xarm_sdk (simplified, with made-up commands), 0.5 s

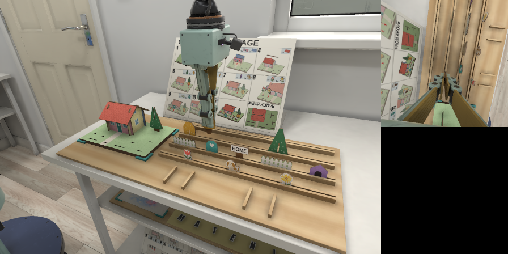R 447 -719 87, 0 0 -100, -100 0 0, 2. Base. Camera -94 -961 382, 77 43 -47, 46 -89 -6
arm.set_servo_cartesian([447.0, -718.9, 86.9, -179.7, 0.0, -89.9])
arm.set_gripper_position(12)
base.move(0.0, 0.0, 0.0)

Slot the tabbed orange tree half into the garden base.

arm.set_servo_cartesian([402.7, -636.6, 119.2, -179.8, 0.3, -89.9])
arm.set_gripper_position(0)
base.move(0.1, 0.1, 0.0)
